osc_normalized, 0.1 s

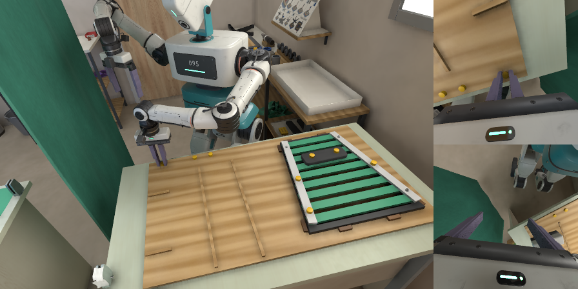R 311 -250 266, 0 0 -100, 0 100 0, 128. L 428 -40 26, 0 0 -100, 50 -87 0, 18. Base. Camera 929 592 724, -64 -43 -64, -49 87 -10

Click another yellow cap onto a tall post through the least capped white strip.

[0.000, 0.000, 0.000, 0.000, 0.000, 0.000, -1.00, 0.000, 0.000, 0.037, 0.000, 0.000, 0.000, 1.00, 0.000, 0.000, 0.000]
